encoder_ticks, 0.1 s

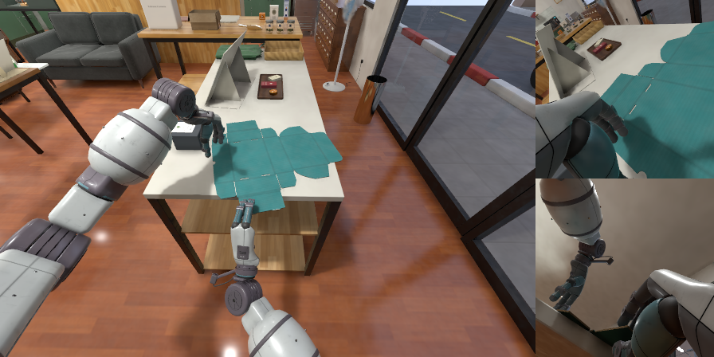R joints 22 3 -40 97 46 54 -62, 616 66 806, 99 -10 -7, 7 0 100, 21, tips 22 36 153, 29 77 154, 6 78 154. L joints 75 32 -36 90 42 -82 16, 853 203 875, -8 2 -100, -96 26 8, 71, tips 21 -12 153, 30 -103 155, 6 -103 155. Torso joints 421. Base. Head 0 47. Camera 221 0 1373, 68 0 -73, 0 -100 0
2297,2087,1595,3156,2573,2661,1341,21,22,36,153,29,77,154,6,78,154,2906,2415,1641,3075,2526,1119,2234,71,21,-12,153,30,-103,155,6,-103,155,421,0,0,2048,2047,2584

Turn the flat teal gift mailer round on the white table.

2297,2087,1595,3156,2573,2661,1341,13,22,40,153,29,72,154,6,73,154,2906,2415,1641,3075,2526,1119,2234,71,22,-12,154,30,-103,155,5,-103,155,421,0,0,2048,2046,2583
